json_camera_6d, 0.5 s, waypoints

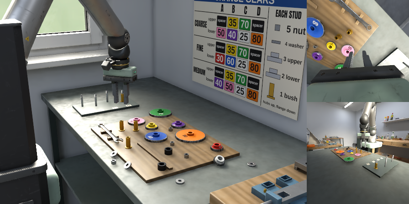R -115 -7 1312, 1 95 32, -94 -9 32, 28. Base. Camera 506, -1 -95 -32
{"arm": {"position": [-0.115, -0.007, 1.312], "rotation": [-0.336, 0.303, -0.892, -0.942, -0.094, 0.323], "gripper": 0.028}, "base": [0.000, 0.000, 0.000]}

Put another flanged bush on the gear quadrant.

{"arm": {"position": [-0.111, 0.035, 1.255], "rotation": [-0.328, 0.296, -0.897, -0.944, -0.092, 0.315], "gripper": 0.028}, "base": [0.000, 0.000, 0.000]}
